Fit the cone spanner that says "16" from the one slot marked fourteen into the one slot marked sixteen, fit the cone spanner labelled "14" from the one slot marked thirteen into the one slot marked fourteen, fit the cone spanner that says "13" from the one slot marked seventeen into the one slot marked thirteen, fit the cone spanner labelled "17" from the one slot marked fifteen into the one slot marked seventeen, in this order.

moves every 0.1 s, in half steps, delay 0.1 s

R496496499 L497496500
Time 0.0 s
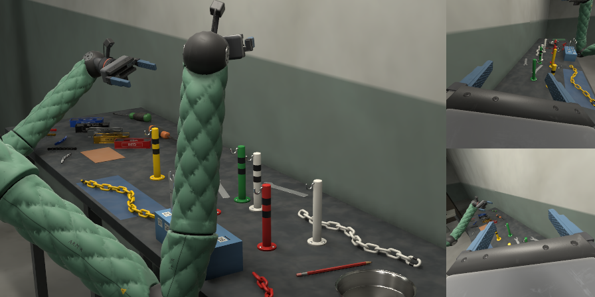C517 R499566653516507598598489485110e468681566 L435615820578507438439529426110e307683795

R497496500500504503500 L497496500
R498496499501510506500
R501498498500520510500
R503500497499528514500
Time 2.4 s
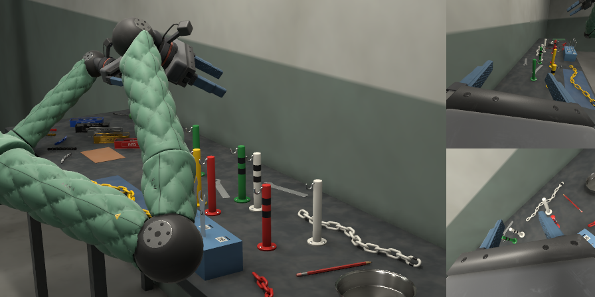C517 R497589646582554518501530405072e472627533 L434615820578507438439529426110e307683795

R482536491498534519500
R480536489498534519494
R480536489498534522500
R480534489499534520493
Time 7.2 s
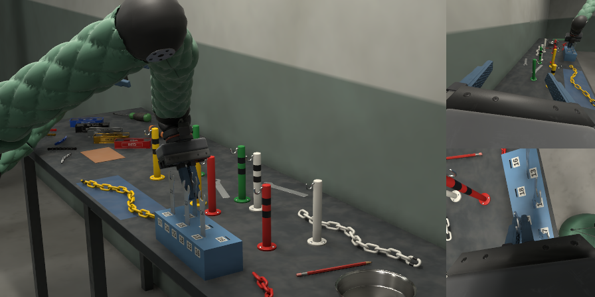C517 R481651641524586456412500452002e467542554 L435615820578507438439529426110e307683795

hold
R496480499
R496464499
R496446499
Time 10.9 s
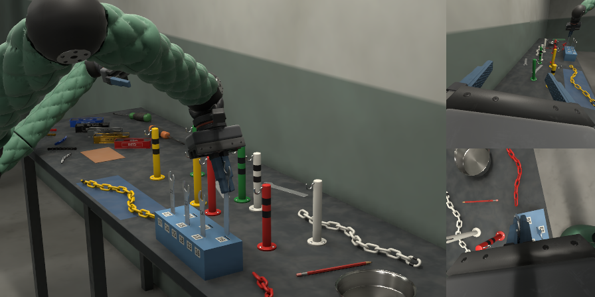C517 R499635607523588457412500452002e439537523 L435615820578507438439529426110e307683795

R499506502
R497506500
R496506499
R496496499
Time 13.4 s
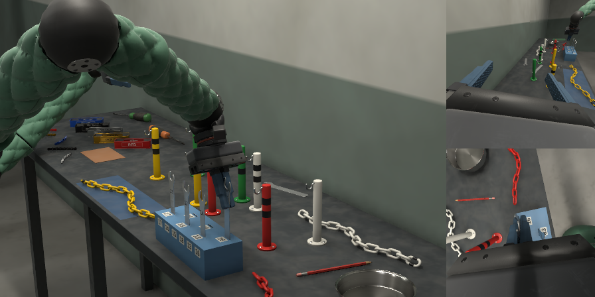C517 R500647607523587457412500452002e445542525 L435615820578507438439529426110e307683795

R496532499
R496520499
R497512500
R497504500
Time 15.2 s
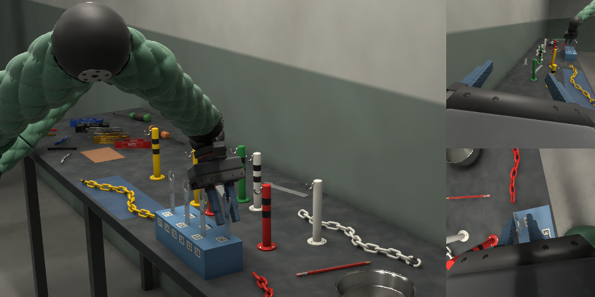C517 R499652606523587457412499452026e447544525 L435615820578507438439529426110e307683795

R497460500
R497434500
R496418499
R487406503
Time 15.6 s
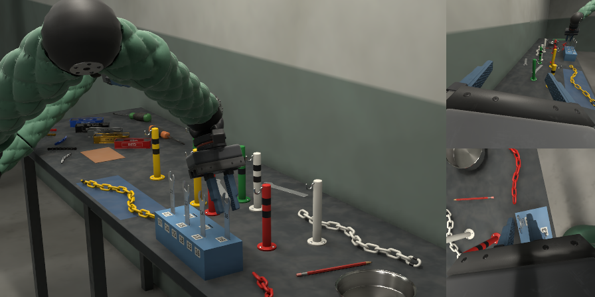C517 R499644607523587457412500452026e444541524 L435615820578507438439529426110e307683795

R474412507
R452444515
R437478518498500499500
R445504517
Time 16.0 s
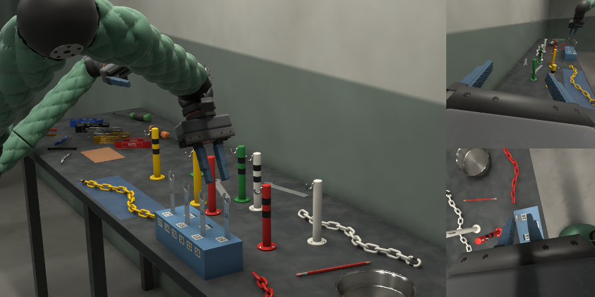C517 R493630609524587458412500452026e436535522 L434615820578507438439529426110e307683795

R463514511
R483512505
hold
hold
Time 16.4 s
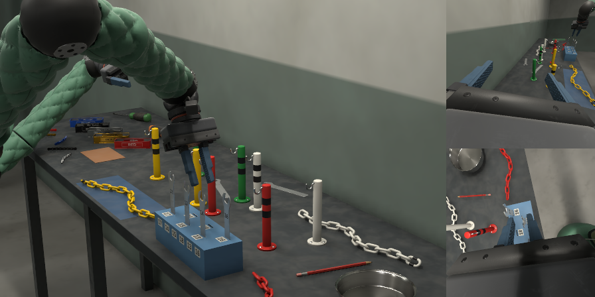C517 R487632611524587457412500452026e437535523 L435615820578507438439529426110e307683795

R496496499
hold
hold
R498514499
R498534499
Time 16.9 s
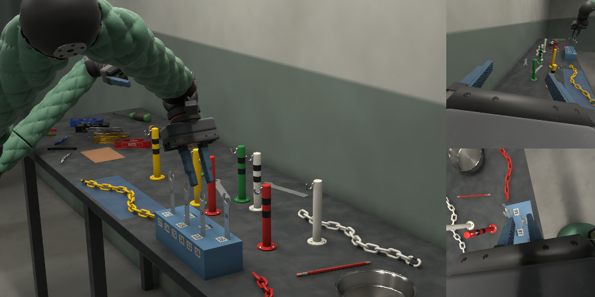C517 R486633611524587457412500452026e437535523 L434615820578507438439529426110e307683795

R498550499
R496554499
R496550499
R496536499
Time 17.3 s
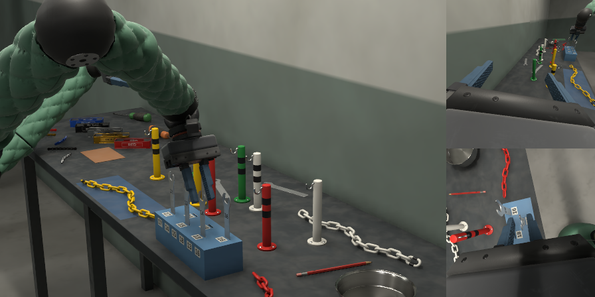C517 R486644611524587457412500452026e443539525 L435615820578507438439529426110e307683795

R496520499
hold
hold
R497494500500500500474
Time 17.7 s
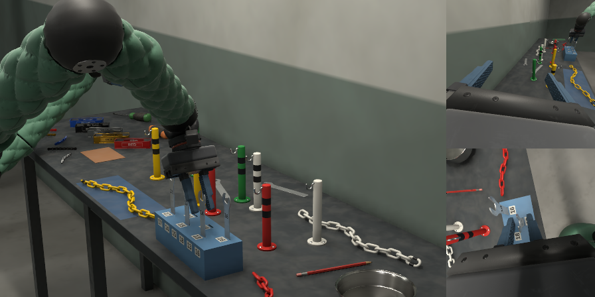C517 R486647611524587457412500452026e445541525 L435615820578507438439529426110e307683795

hold
hold
R498498499
hold
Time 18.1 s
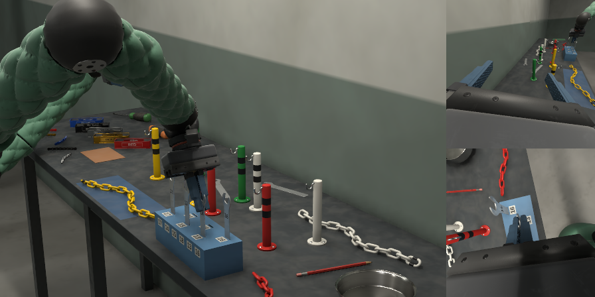C517 R486647611524587457412500452002e445541525 L435615820578507438439529426110e307683795

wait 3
R498482499
R498464499
R497446500e488480506
R496438499
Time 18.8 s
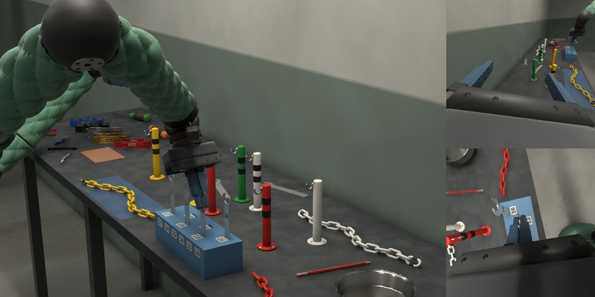C517 R486643611523587457412500452002e442538525 L435615820578507438439529426110e307683795

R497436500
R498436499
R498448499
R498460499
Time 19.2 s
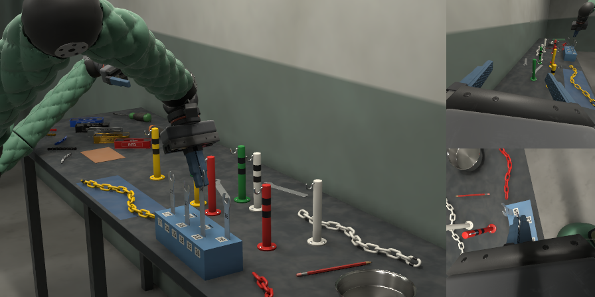C517 R486632611524587457412500452002e437534524 L434615820578507438439529426110e307683795

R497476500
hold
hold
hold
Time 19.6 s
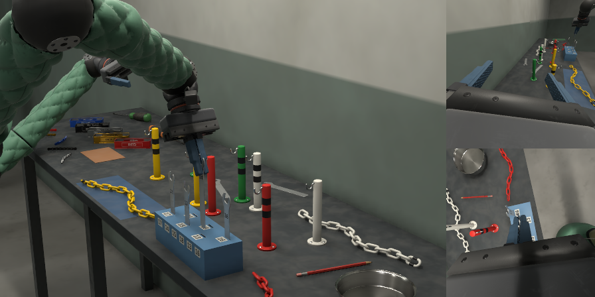C517 R486627611524587457412500452002e434532523 L435615820578507438439529426110e307683795

hold
R494496521
R489496545498500499500
R485498570
R483500581e590536560
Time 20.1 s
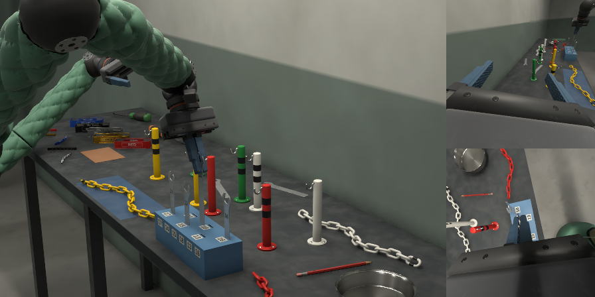C517 R485627617524587456412500452002e442534529 L434615820578507438439529426110e307683795

R482500586e590534567
R482500583500500500500
R482500573
R486502553
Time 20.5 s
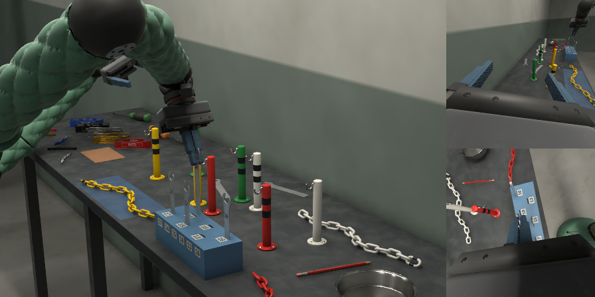C517 R483628632524586456412500452002e453537538 L435615820578507438439529426110e307683795

R489506532
R493512515
R496512505
hold
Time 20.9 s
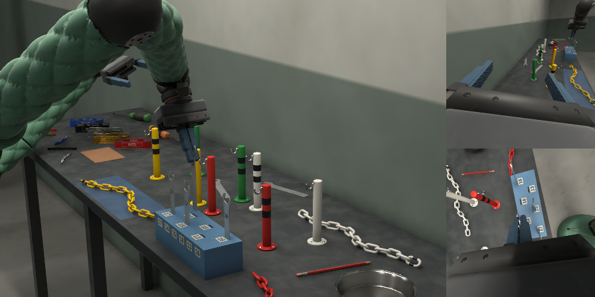C517 R481630640524586456412500452002e458535547 L434615820578507438439529426110e307683795

R498498499
R497496500
hold
R497498500
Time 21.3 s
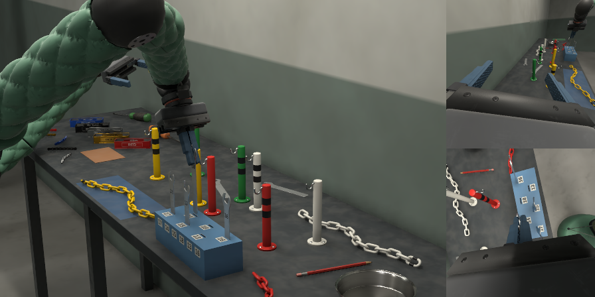C517 R481631641524586456412500452002e459535548 L434615820578507438439529426110e307683795

R497500500
R497504500
R497506500
R496508499
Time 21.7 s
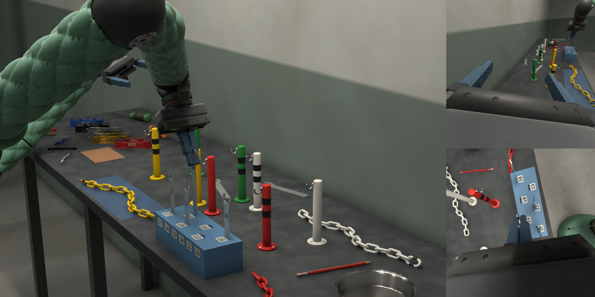C517 R481632641524586456412500452002e459535548 L435615820578507438439529426110e307683795

hold
R498500499
hold
hold
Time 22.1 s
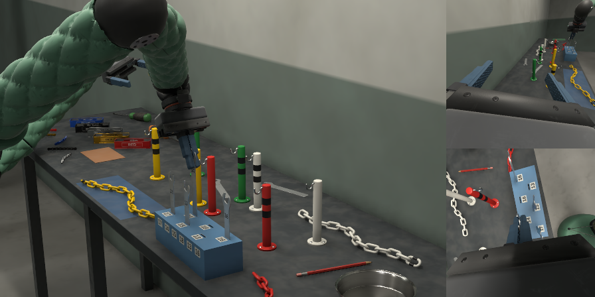C517 R481633641524586456412500452002e460536549 L435615820578507438439529426110e307683795

R496512499
R496528499
R498542499
R498546499
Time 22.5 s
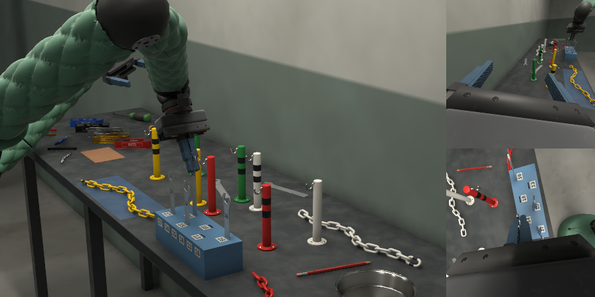C517 R481636641524586456412500452002e461537550 L434615820578507438439529426110e307683795

R498542499
R496532499
R496520499
R496512499
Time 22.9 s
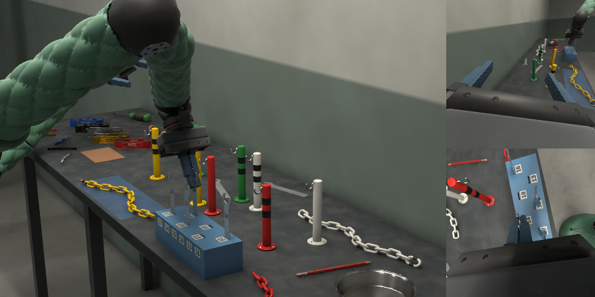C517 R481645641524586456412500452002e465540552 L435615820578507438439529426110e307683795

hold
hold
R498500499
hold
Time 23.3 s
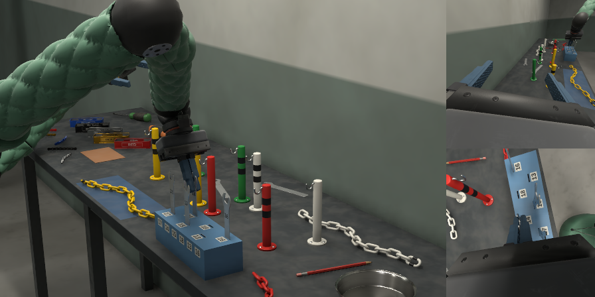C517 R481647641524586456412500452002e466540553 L434615820578507438439529426110e307683795

R498496499
hold
hold
hold
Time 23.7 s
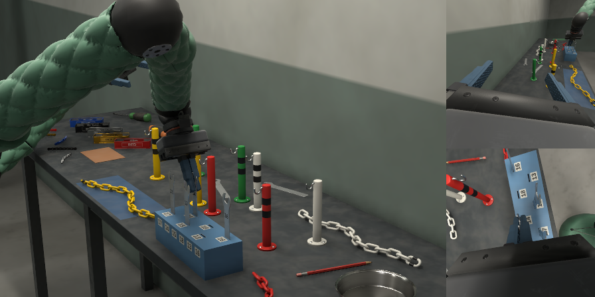C517 R481647641524586456412500452002e465540553 L435615820578507438439529426110e307683795

R496498499498500499524
hold
hold
hold
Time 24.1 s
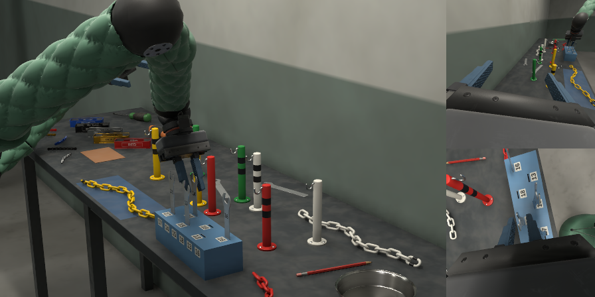C517 R481647641524586455412500452026e466540554 L435615820578507438439529426110e307683795

hold
hold
R498476499
R498454499
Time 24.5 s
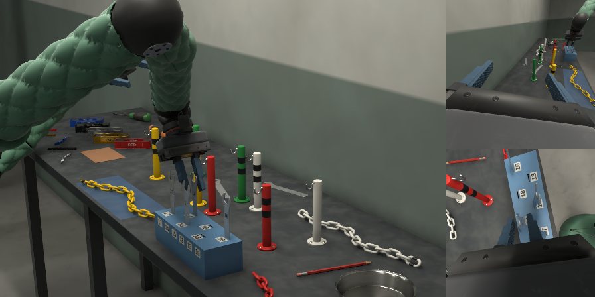C517 R481646641524586455412500452026e465539553 L435615820578507438439529426110e307683795

R494424501
R486412501
R458428510
R433462516500500500500
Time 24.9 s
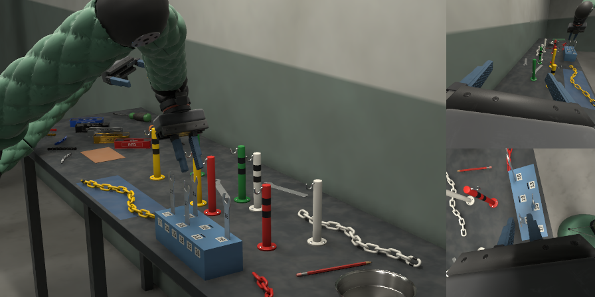C517 R477631642524586456412500452026e459533550 L434615820578507438439529426110e307683795

R439494515
R457512509
R479514504
hold
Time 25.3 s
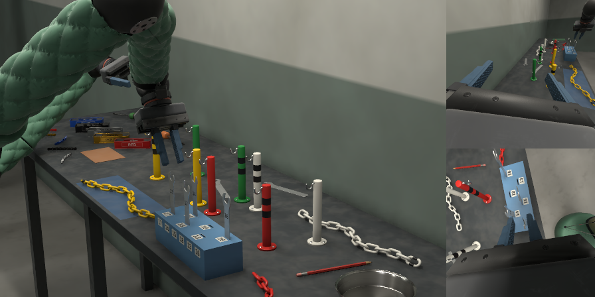C517 R469632644524586455412500452026e459531553 L435615820578507438439529426110e307683795

hold
R496496499
hold
hold
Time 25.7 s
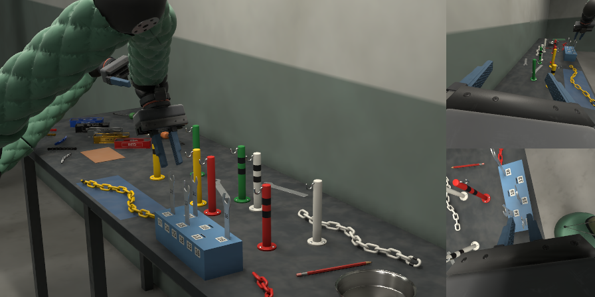C517 R468632644524586455412500452026e459531554 L435615820578507438439529426110e307683795

R498514499
R497534497
R497550497
R497554500
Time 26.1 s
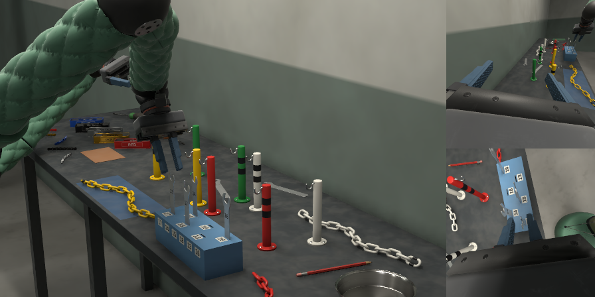C517 R468639644524586455412500452026e462532557 L435615820578507438439529426110e307683795

R497546500
R497536500
R497518500
hold
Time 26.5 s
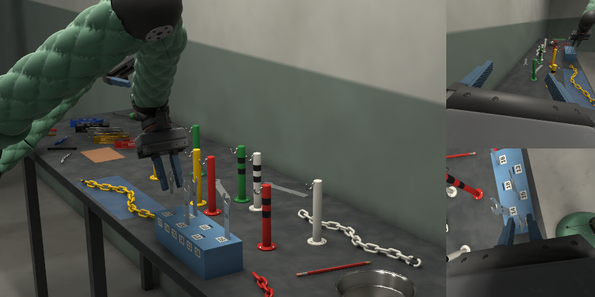C517 R468647644524586455412500452026e466535560 L435615820578507438439529426110e307683795

hold
R498496499501500498474
hold
R498498499500500500500
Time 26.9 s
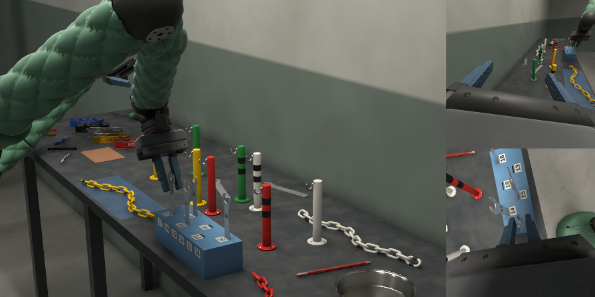C517 R468647644525586456412500452002e465535560 L435615820578507438439529426110e307683795

hold
hold
hold
R496480499
R496464499
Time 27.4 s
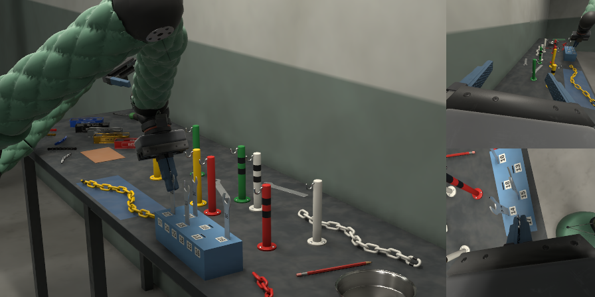C517 R468647644524586455412500452002e465534560 L435615820578507438439529426110e307683795

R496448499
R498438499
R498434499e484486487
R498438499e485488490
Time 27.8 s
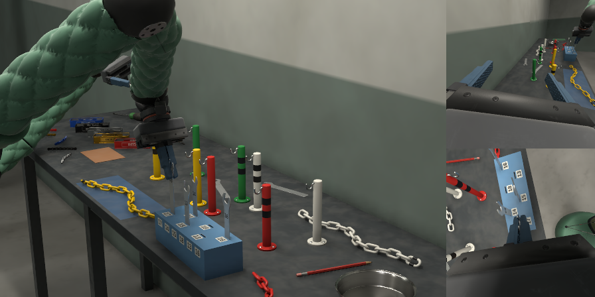C517 R468638644524586456412500452002e461532556 L435615820578507438439529426110e307683795

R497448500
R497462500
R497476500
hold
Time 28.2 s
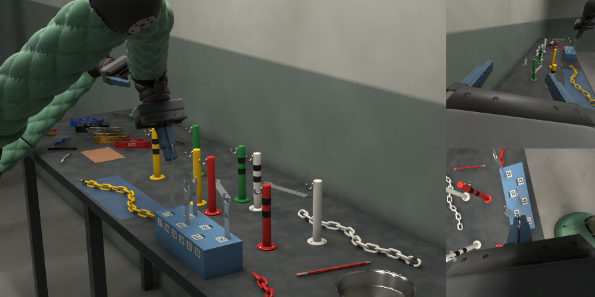C517 R468628644524586456412500452002e457529552 L435615820578507438439529426110e307683795

hold
hold
hold
R513496487
R533494472
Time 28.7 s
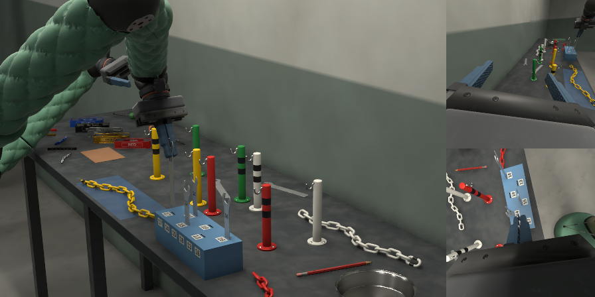C517 R468627644524586455412500452002e457530551 L435615820578507438439529426110e307683795

R551494449
R558494431e483534435
R555496416e454494445
R547494407e441476449
